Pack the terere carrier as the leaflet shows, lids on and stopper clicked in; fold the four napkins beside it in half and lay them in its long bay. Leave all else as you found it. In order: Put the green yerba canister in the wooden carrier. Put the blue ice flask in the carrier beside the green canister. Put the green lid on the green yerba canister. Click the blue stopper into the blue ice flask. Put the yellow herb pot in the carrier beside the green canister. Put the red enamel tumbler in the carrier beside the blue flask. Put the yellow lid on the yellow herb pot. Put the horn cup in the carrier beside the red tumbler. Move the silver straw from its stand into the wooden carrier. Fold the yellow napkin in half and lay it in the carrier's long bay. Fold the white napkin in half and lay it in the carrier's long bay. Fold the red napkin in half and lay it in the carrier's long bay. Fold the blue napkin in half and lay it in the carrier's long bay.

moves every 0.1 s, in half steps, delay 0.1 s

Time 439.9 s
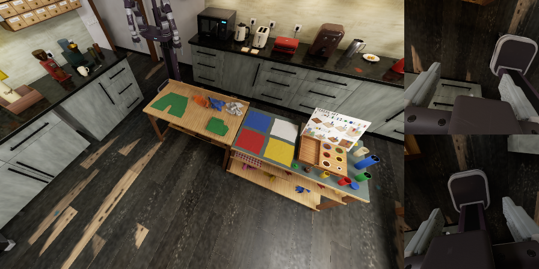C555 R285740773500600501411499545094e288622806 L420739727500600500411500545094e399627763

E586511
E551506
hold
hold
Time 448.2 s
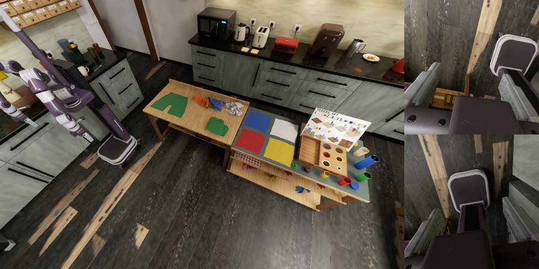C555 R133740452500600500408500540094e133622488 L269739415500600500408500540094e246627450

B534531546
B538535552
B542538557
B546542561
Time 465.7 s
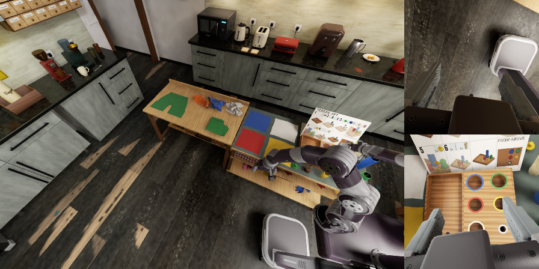C555 R765750393522576561594500467094e745663303 L587739340500600500597500474094e615626309

R533498469500510500500 B503492525
R534498472500510500500 B502492524
R533498473500510500500 B502492524
R531498472500510500500 B503492524
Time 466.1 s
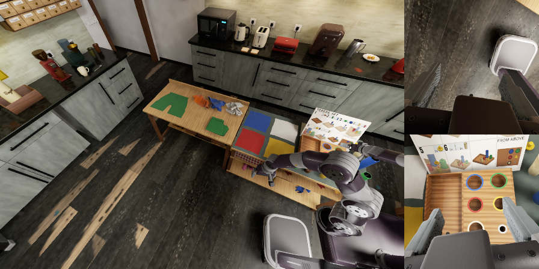C555 R765750392521576561594500467094e746663303 L584739333500600500598500482094e614626304

R531500470500510500500 B503492523
R531500475500510500500 B502493521
R529498476500508500500 B502493520
R527498476500508500500 B503494519
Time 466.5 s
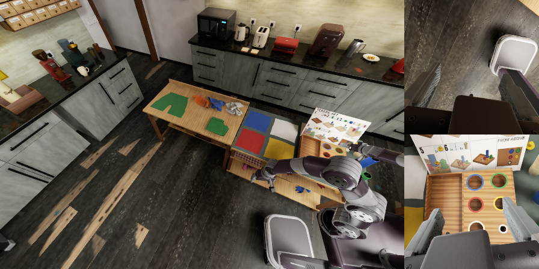C555 R765751392522576561594500467094e747664302 L582739326500600500599500488094e614627299

R526500477500508500500 B502494518
R522500480498506500500 B502495517
R521498482500506500500 B502495515
R519498485500506500500 B502495513
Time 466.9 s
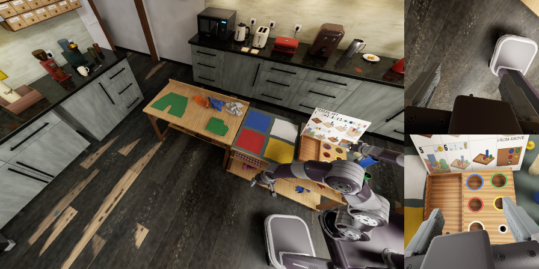C555 R765750392521576561594500467094e748663303 L581739320500600500600500494094e614627295

R515498487 B501496511
R513498487500504500500 B501497509
R510498490 B500498507
R508498492 B500498505
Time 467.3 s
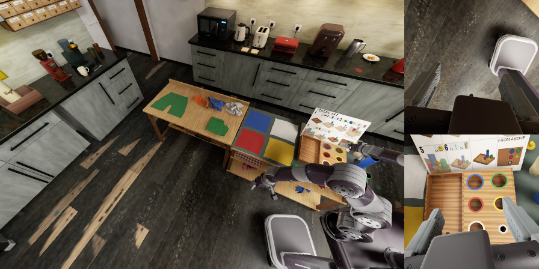C555 R765750393521576561594500467094e749663303 L580739317500600500600500497094e614626293

B500499503
hold
hold
R502498498
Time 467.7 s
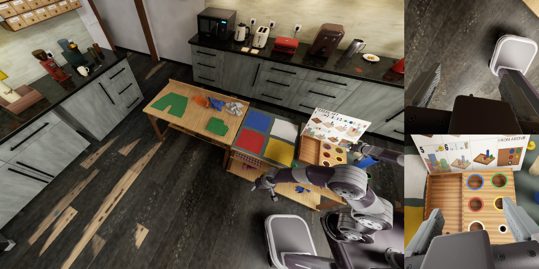C555 R764750393521576561594500467094e749663303 L580739315500600500600500498094e614627292

hold
hold
hold
E499500
E488502
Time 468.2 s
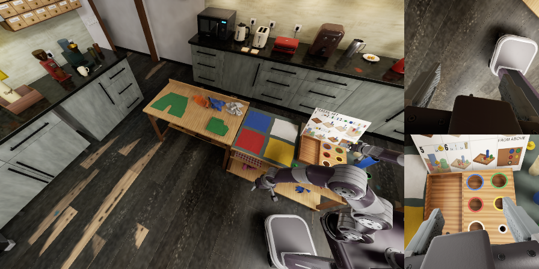C555 R765750392521576561594500467094e749663303 L580739315500600500600500498094e614626292

E463507
E430513
E398518
E376522
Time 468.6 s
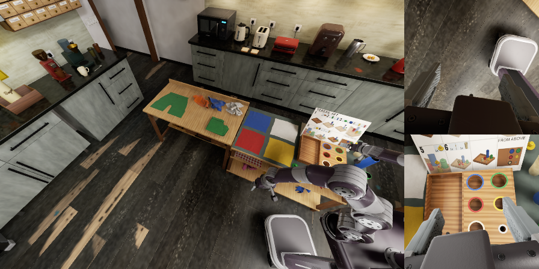C555 R765750393521576561594500467094e749663303 L580739315500600500600500498094e614627292

E370523
E380521
E406516
E442510
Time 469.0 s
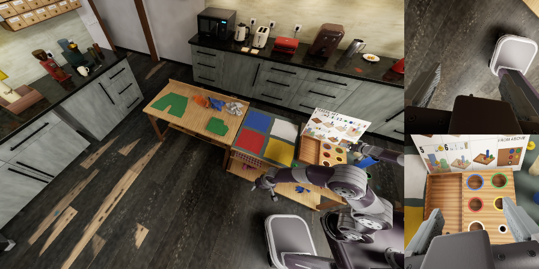C555 R765750393521576561594500467094e749663303 L580739315500600500600500498094e614627292

hold
hold
hold
hold
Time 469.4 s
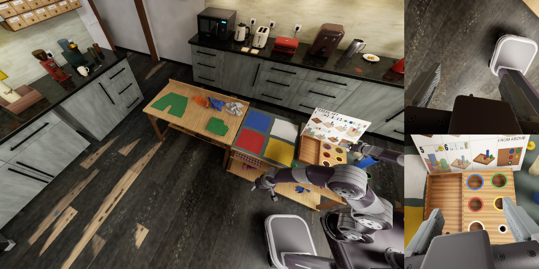C555 R765750393521576561594500467094e749663303 L580739315500600500600500498094e614626292

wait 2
B500500501
B501497508
B503492521
B504487536
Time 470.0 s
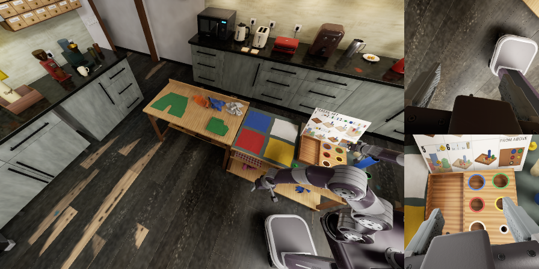C555 R763750394520576561595500469094e749663303 L579739313500600500600500500094e614626291

B506483549
B508479560
B509476568
B510474573
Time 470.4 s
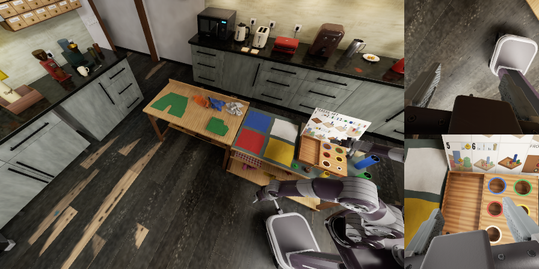C555 R750750403512576563598500481094e748663312 L579739300500600500599500512094e616626282

B510474574
B510474573
B509476567
B508479559
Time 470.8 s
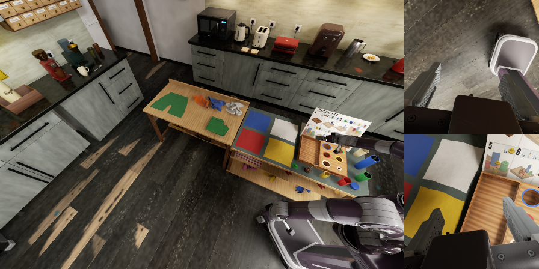C555 R724750416497576564600500505094e744663325 L582739275500600500593500536094e621627267

B506484547
B504488533
B502493518
hold
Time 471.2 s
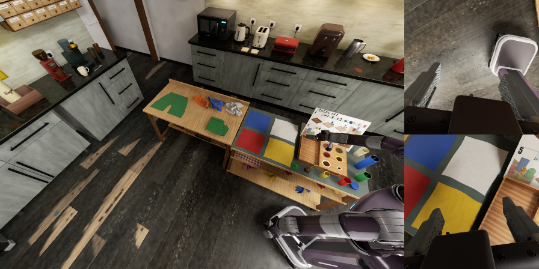C555 R709750420489576563598500517094e740663334 L586739262500600500588500547094e627626258

hold
hold
hold
hold
